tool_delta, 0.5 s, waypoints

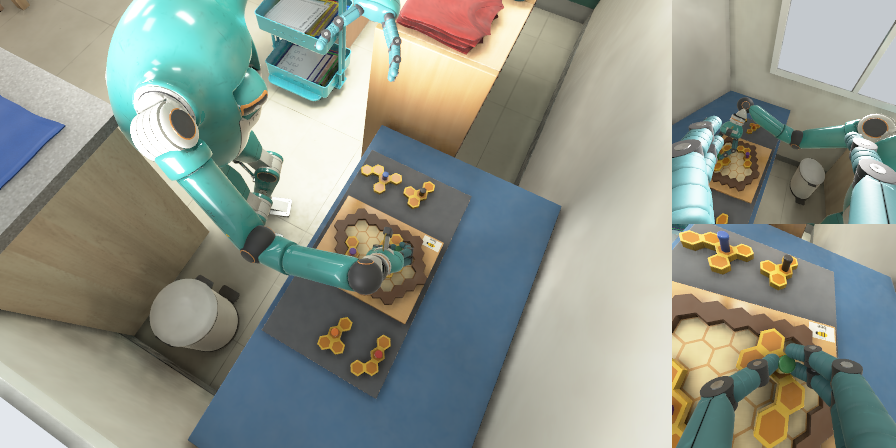R 157 944 307, 42 75 50, 90 -30 -30, 7, tips 0 -13 145, 12 10 146, -12 13 147. L 41 557 566, -34 29 -89, -94 -19 29, 126, tips 0 75 145, 12 -74 147, -12 -74 147. Base. Camera 1017, 0 93 37, 100 0 0

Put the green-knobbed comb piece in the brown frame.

R493496508501500499493t500507498i500499500m500489496 L500500500 B500500500
